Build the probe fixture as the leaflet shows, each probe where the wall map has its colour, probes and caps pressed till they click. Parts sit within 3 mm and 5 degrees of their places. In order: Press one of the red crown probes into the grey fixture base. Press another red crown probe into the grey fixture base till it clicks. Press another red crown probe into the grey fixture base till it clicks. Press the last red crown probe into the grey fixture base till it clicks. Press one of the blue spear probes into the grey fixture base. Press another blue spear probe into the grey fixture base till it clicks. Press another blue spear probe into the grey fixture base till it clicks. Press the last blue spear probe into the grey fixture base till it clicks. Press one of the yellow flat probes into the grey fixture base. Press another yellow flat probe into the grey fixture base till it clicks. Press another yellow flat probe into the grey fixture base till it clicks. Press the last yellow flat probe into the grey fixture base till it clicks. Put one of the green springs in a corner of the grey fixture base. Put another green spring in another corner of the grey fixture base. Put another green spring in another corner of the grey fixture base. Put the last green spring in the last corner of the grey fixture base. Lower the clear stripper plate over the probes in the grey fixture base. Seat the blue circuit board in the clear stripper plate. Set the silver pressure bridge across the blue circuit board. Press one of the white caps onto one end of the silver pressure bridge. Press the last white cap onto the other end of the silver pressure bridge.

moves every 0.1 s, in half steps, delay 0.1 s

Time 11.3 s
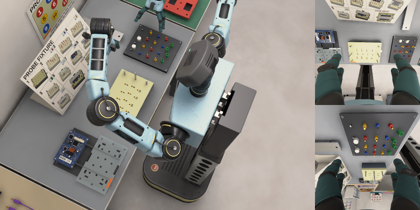C569 R503883501478586455590500457112t519434631i519566631m481566631r481434631e588829502 L457838429500600500543500591112t519566631i519434631m481434631r481566631e461795353

hold
hold
R497514493t500509500i500491500m500491500r500509500 L497504488500494500500t500490500i500510500m500510500r500490500
R493534490t500512500i500488500m500488500r500512500 L491510476500488500500t500488500i500512500m500512500r500488500
R487564486t500511500i500489500m500489500r500511500 L482520458500476500500t500489500i500512500m500512500r500488500
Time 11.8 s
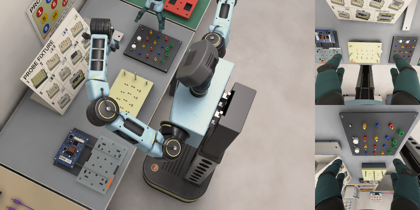C569 R503884501478586455590500457108t519439632i519562632m481562632r481438632e588829502 L456838428500600500541500591107t519561632i519438632m481438632r481562632e461796353

R484586481t500511499i500489499m500489499r500511499 L475528443500468500500t500489500i500511500m500511500r500489500
R482594482t500511500i500489500m500489500r500511500 L468534433500460500500t500489500i500511500m500511500r500489500
R484592481t500511500i500489500m500489500r500511500 L467538425500456500500t500489500i500511500m500511500r500489500
R490576487t500512500i500488500m500488500r500512500 L465540421500454500500t500489500i500511500m500511500r500489500
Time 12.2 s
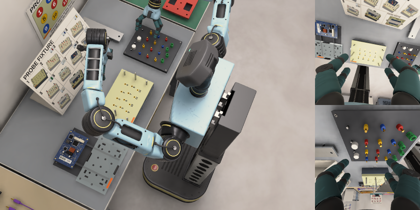C569 R500898498478586454590500457080t519453631i519549631m481549631r481451631e584832502 L452843420500600500523500597079t519547631i519452631m481452631r481548631e457797345

R496558491502502499500t500512500i500489500m500489500r500511500 L464542420500452500500t500489500i500511500m500511500r500489500
R500534496t500512500i500489500m500489500r500511500 L465542421500452500500t500489500i500511500m500511500r500489500
R501516497t500512500i500488500m500488500r500512500 L465542421499452498500t500488500i500511500m500511500r500489500
Rt500512500i500488500m500488500r500512500 L464540420499452498500t500488500i500512500m500512500r500488500
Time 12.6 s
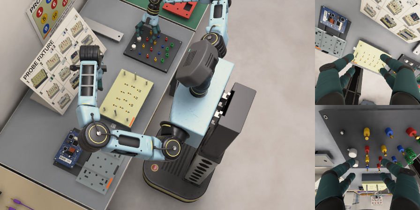C569 R499907497479587455590499456053t519467631i519536631m481536631r481464631e581835503 L446851407500600500496500600054t519534631i519464632m481464632r481536632e454799332

Rt500512500i500488500m500488500r500512500 L464542420499452498500t500487500i500512500m500512500r500488500e500514434
Rt500505500i500487500m500487500r500513500 L464542420500454500500t500494500i500513500m500513500r500487500
Rt500505500i500494500m500494500r500506500 L463542422498454501500t500495499i500506499m500506499r500494499
Rt500504500i500494500m500494500r500506500 L463540422498452501500r500497499
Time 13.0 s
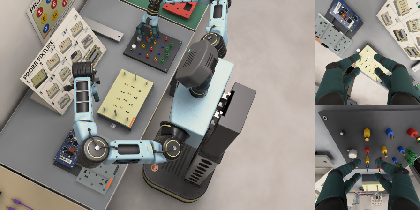C569 R499908497479587455590500456028t519479631i519522632m481523631r481477631e581835503 L439858394500600501469499595028t519522631i519477632m481477632r481523632e454802320

Rt500504499i500495498m500495498r500505498 L463540422500452500500t500493499i500506498m500506498r500494498
Rt500510497i500485495m500485495r500515495 L464542420500452500500t500501500i500501500m500501500r500499500
Rt500504499i500494498m500494498r500506498 L464542420500452500500t500496499i500509498m500509498r500491498
Rt500507498i500490497m500490497r500510497 L464542420498452501500t500502501i500500501m500500501r500500501
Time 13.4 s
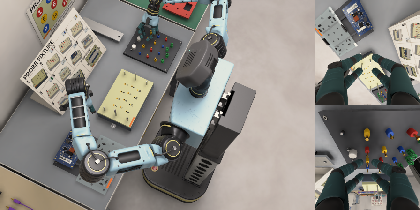C569 R499907497478587455590500456012t519486630i519514629m481514629r481486629e581835503 L433865381500600501443500583021t519518631i519481630m481481630r481519630e455806309

Rt500495502i500506503m500506503r500494503 L463542422498454501500
L466542423498454501500t500502501e515522453
L467540425498454501500e517518456
Ri500504501m500504501r500496501 L469536431500458500500
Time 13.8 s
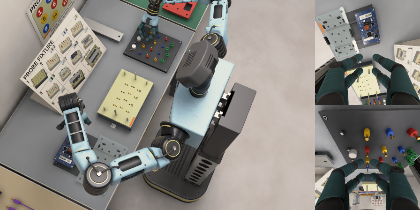C569 R499907497478587455590500456016t519483631i519515631m481515631r481485631e581835503 L427872368500600500423500564021t519519631i519482631m481482631r481518631e457810299

L473532440500464500500
L479524452500472500500
L485518465498480501500
L492510479498488501500
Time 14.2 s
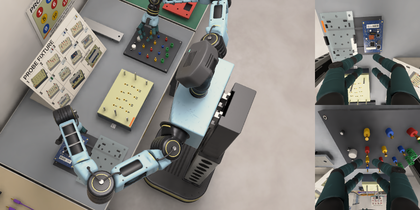C569 R499907497478587455590500456019t519482631i519518631m481518631r481482631e581835503 L422877359500600501412500547022t519519631i519481631m481481631r481519631e460813293

hold
L500500496
hold
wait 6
L503498496
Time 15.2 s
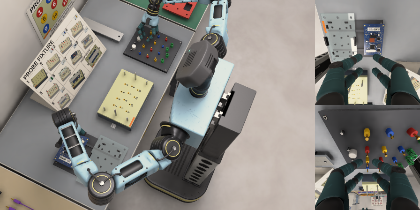C569 R499907497479587455590500456020t519482631i519518631m481518631r481482631e581835503 L421878357500600500410500544022t519519631i519481631m481481631r481519631e461814292

hold
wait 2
R503516501
R503532501
R503544501
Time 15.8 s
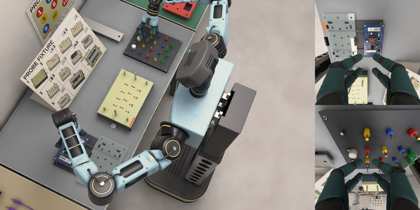C569 R499908497478587455590500456020t519482631i519518631m481518631r481482631e581835503 L421878357500600500410500544022t519519631i519481631m481481631r481519631e461814292

R502544499
R502530499
R501516497501500502500
R502504499
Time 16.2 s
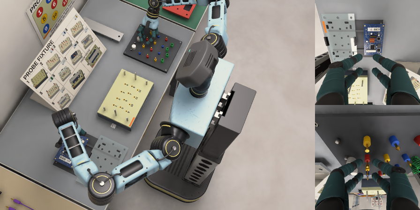C569 R499915497479587455590499456020t519482631i519518631m481518631r481482631e579837503 L421878357500600500410500544022t519519631i519481631m481481631r481519631e461814292

hold
hold
R502498499
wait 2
Rt500506500i500495500m500495500r500505500
hold
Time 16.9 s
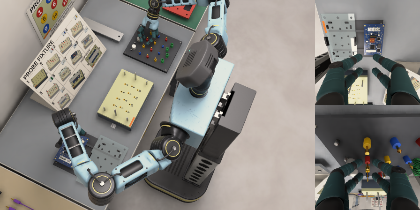C569 R499916497478587455590500456020t519482631i519518631m481518631r481482631e579838503 L421878357500600500410500544022t519519631i519481631m481481631r481519631e461814292

Rt500506500i500495500m500495500r500505500
Rt500506500i500494500m500494500r500506500
Rt500501500i500499500m500495500r500505500
Rm500495500r500505500
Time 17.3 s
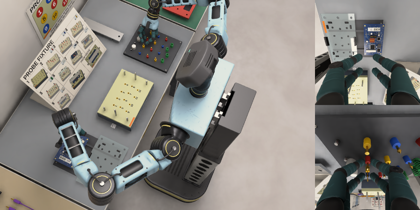C569 R499916497478587455590500456010t519488632i519514632m481513631r481487631e579838503 L421878357500600500410500544022t519519631i519481631m481481631r481519631e461814292

Rm500494500r500506500
Rt500503499i500497499m500496500r500504500
Rt500514494i500480491m500483491r500517491
Rt500525486i500465478m500469478r500531478
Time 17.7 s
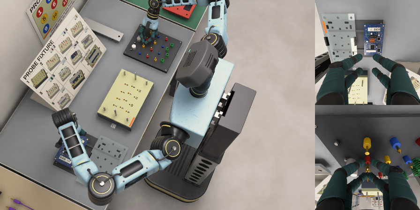C569 R499916497478587455590500456010t519488632i519514632m481507632r481493632e579838503 L421878357500600500410500544022t519519631i519481631m481481631r481519631e461814292

Rt500531479i500456465m500461465r500539465
Rt500529480
Rt500529481
Rt500526484i500458468m500465470r500535470
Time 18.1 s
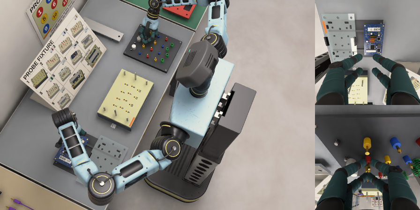C569 R499916497478587455590500456005t519492630i519512631m481505630r481495630e579838503 L421878357500600500410500544022t519519631i519481631m481481631r481519631e461814292

R502490499t500521489i500464477m500471479r500529479
R502474499t500515493i500472484m500478486r500522486
R499450489t500513495i500475487m500482489r500518489
R494428474500498500500
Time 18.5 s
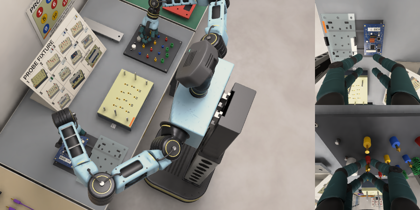C569 R499914498478587455590500456005t519491630i519512631m481505630r481495630e579837503 L421878357500600500410500544022t519519631i519481631m481481631r481519631e461814292

R488416451500496500500t500514494
R478414426500494500500t500518491i500471484m500477485r500523485
R472422405499492498500t500521489i500467480m500473482r500527482
R468430391499490498500t500523487i500464476m500470478r500530478
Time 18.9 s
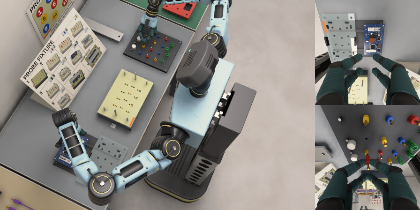C569 R497902491479587455591501458006t519490631i519512631m481505630r481495630e582834503 L421878357500600500410500544022t519519631i519481631m481481631r481519631e461814292

R467440383497488499500t500526484i500461471m500467473r500533473
R464446378498488501500t500528482i500458467m500464469r500536469e452502507
R463456376498490501500t500529481i500456465m500463467r500537467e444504507
R464462373498490501500e434506505
